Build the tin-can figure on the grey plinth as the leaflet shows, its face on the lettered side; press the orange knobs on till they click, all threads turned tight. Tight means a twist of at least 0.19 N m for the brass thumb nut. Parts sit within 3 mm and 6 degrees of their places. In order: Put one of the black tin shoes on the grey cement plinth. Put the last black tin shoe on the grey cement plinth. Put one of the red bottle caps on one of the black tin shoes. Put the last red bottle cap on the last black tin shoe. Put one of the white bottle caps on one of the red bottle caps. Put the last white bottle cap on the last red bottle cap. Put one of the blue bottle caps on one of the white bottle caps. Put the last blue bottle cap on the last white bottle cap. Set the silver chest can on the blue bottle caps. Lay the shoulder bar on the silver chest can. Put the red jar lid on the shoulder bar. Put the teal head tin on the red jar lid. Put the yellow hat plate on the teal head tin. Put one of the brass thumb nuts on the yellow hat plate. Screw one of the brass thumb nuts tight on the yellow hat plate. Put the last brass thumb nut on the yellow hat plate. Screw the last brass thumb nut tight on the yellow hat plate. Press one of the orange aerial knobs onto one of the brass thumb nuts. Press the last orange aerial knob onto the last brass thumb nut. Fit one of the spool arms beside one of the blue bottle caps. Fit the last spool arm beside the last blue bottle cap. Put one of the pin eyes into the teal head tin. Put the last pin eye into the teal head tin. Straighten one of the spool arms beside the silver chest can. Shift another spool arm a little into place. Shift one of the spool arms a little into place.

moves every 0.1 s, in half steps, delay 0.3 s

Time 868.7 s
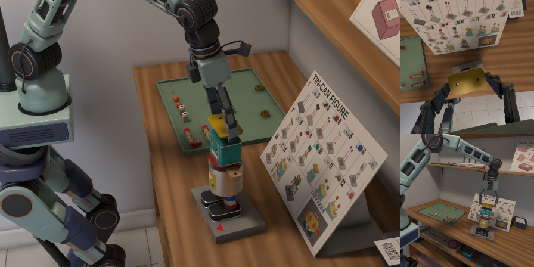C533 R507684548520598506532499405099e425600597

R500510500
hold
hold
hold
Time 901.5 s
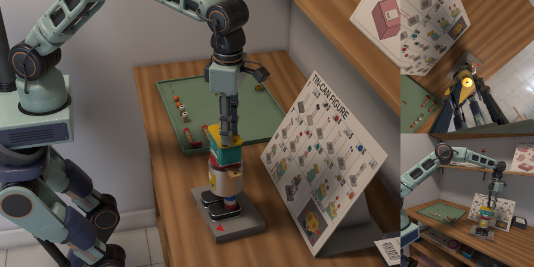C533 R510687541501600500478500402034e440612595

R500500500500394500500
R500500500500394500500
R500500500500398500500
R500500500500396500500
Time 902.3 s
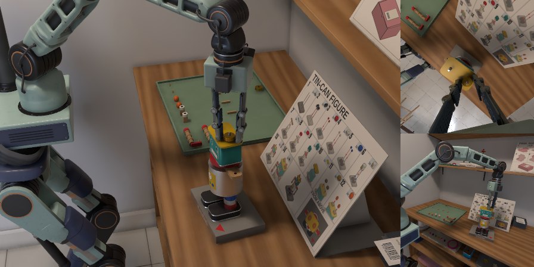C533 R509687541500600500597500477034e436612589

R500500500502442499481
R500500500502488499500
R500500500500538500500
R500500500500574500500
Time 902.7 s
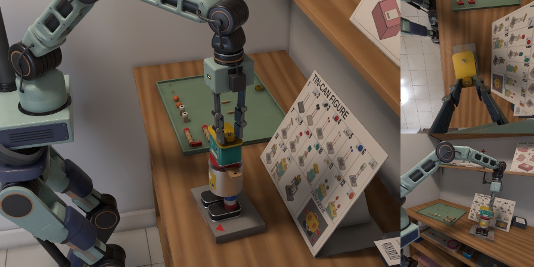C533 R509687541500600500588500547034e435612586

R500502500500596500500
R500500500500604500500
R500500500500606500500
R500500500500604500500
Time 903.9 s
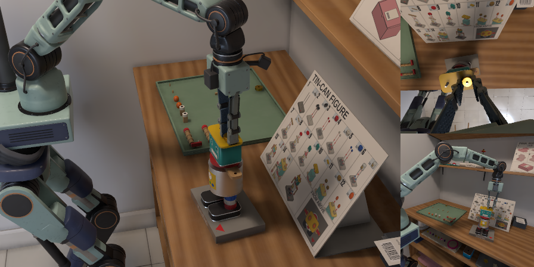C533 R509687541501600500533500405024e439612594

R500502500500604500500
R500502500500604500500
R500502500500604500500
R500502500500604500500
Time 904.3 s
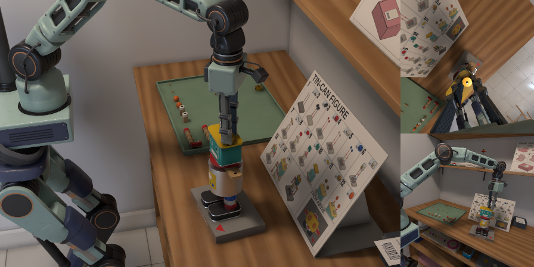C533 R509687541501600500456501410024e441613597

R500502500501604502500
R500502500501604502500
R500502500500604500500
R500502500500604500500
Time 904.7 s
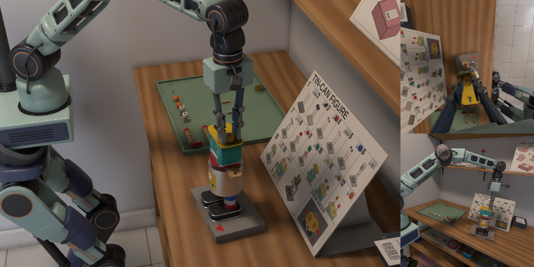C533 R509687541501600500406501467024e444614600

R499502498500604500500
R499502498500604500500e517514516
R499502498499604503500
R500500500499604503500
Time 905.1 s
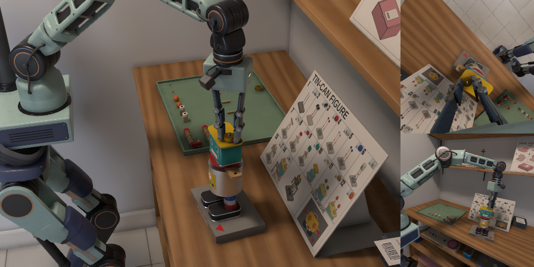C533 R509688541501600501410501543024e446616602

R500500500500604500500
R500500500500604500500
R500500500500602500500
R500500500501586502500
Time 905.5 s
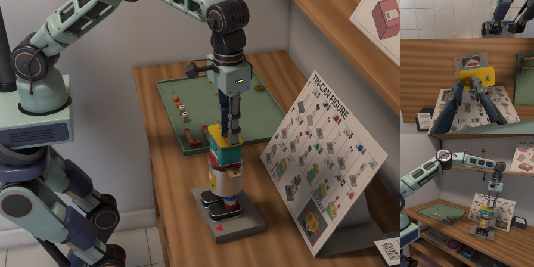C533 R510688541501600500467500594024e449619605

R500500500501564502500
R500500500500534500500
hold
hold
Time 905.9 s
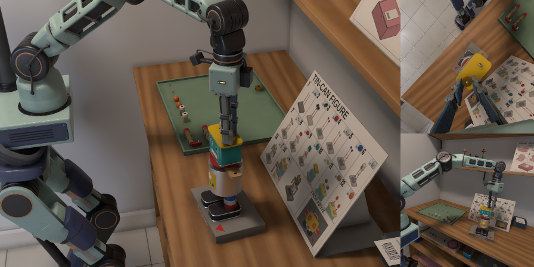C533 R510688541501600500537499593024e452621607

R500500500500476500510
R500500500500448500500
R500500500500420500500
R499500498500404500500
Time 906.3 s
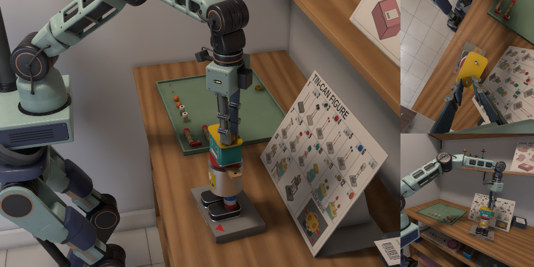C533 R510688541501600500551499586024e452621608

R500500500500396500500e491490496
R500500500500394500500
R500500500500392500500
R499500498499392498500
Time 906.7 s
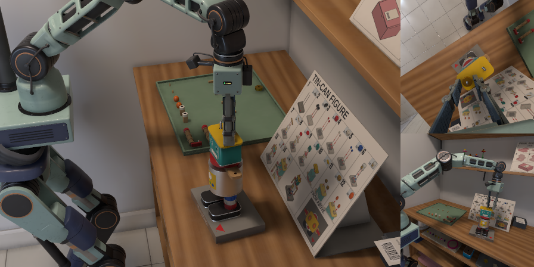C533 R509688541501600501500499600034e450619606

R500500500499394498500
R499500503500392500500
R500500500500394500500
R500500500500392500500
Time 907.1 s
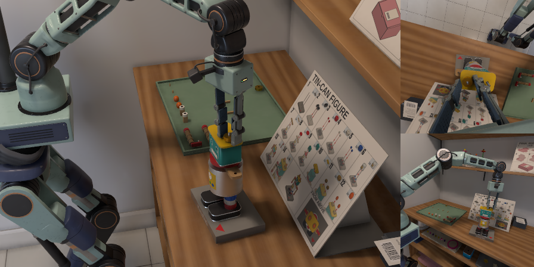C533 R510688541501600500428501570034e448617604

R500500500500394500500
R500500500500394500500
R500498500500392500500
R500498500500392500500e492498488
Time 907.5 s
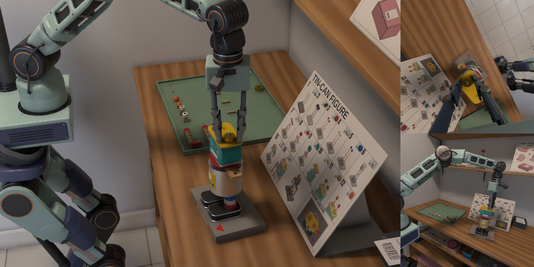C533 R509688541501600500400501497034e445614601

R500500500500392500500
R500502500500392500500
R499500498500392500500
R500500500500398500500
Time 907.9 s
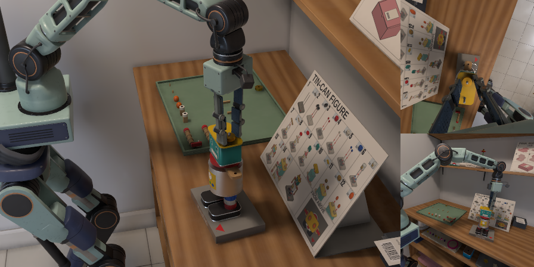C533 R509687541501600500432501426034e442613598

R500500500500414500500
R500500500500440500481
R502500499500490500500
R501500502500538500500
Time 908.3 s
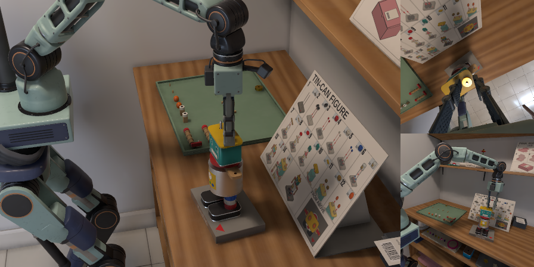C533 R509688541501600500505500400034e440612595

R500500500500576500500
R500500500500598500500
R500500500500606500500
R500500500500606500500
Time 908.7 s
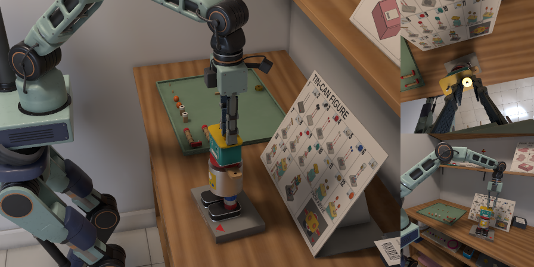C533 R509688541501600500524500403025e439612594

R500500500500606500500
R500500500500608500500
R500500500500608500500
R500500500501608502500e518512518
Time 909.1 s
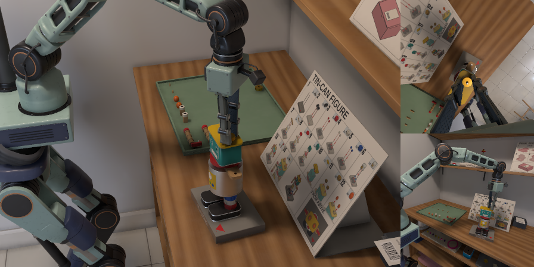C533 R509688541501600500446501416025e441613597

R500500500501606502500
R500500500500608500500
R500500500498606501500
R500500500500500500500
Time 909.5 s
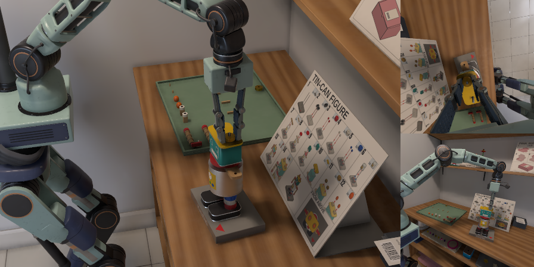C533 R509688541501600500402501481025e444614600

hold
hold
hold
hold
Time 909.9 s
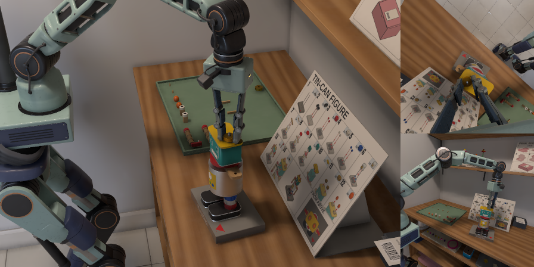C533 R509688541501600500409501541025e446616602

R500500500500502500500
R500500500500512500500
R500500500500524500500
R500500500500528500500
R500500500500528500500
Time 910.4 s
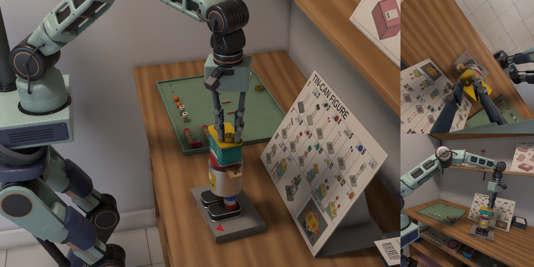C533 R509688541501600501402501521024e446615602

R500500500500530500500
R500500500500528500500
R500500500500522500500
R500500500500516500500
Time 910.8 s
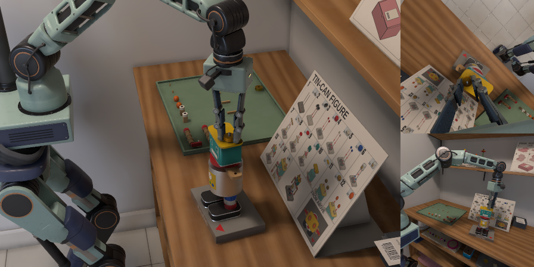C533 R509688541501600501408501538024e446616602

R500500500500512500500
R500500500500510500500
R500500500500510500500
R500500500500510500500
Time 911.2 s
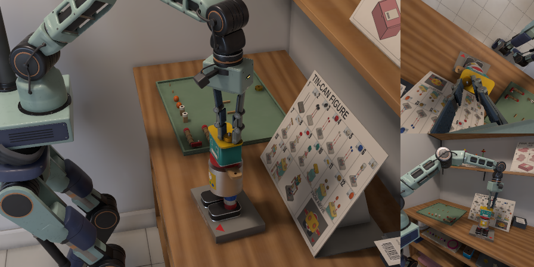C533 R510688541501600501414501552024e447616603

R500500500500512500500
R500500500500512500500
R500500500500512500500
R500500500500510500500
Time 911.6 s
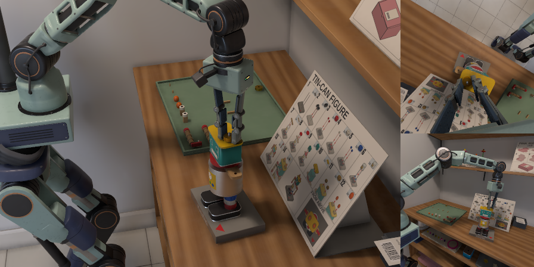C533 R510688541501600501419501558024e447616603

R500500500500510500500
R500500500500512500500
R500500500500500500500
hold
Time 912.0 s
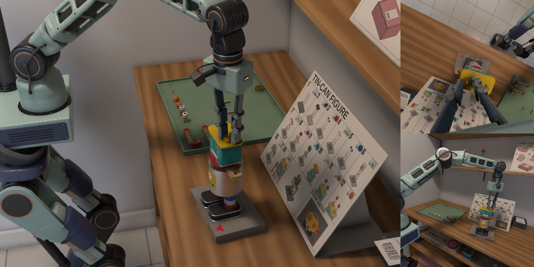C533 R510688541501600501423501564024e447616603

R500500500500496500500
hold
hold
hold
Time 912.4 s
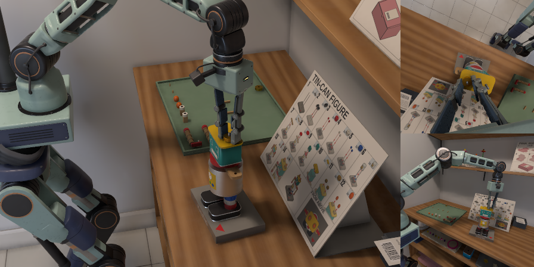C533 R510688541501600501425501566024e447616603

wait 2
R500500500500512500500
R500500500500526500500
R500500500500534500500
R500500500500532500500
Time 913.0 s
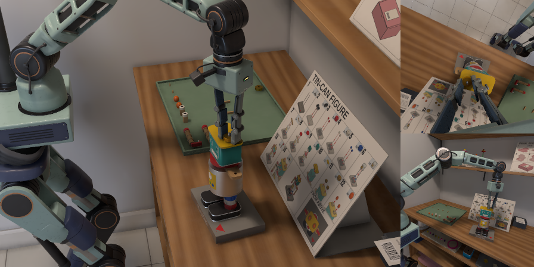C533 R510688541501600501425501566024e447616603

R500500500500526500500
R500500500500518500500
R500500500500512500500
R500500500500512500500
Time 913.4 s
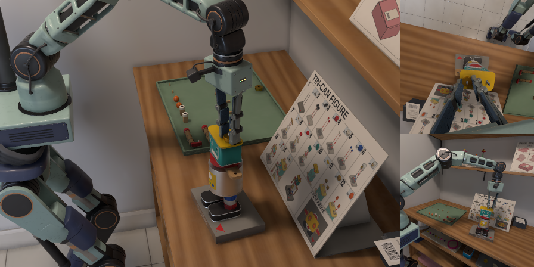C533 R510688541501600501440500580025e448617604

R500500500500512500500
R500500500500512500500
R500500500500520500500
R500500500500528500500
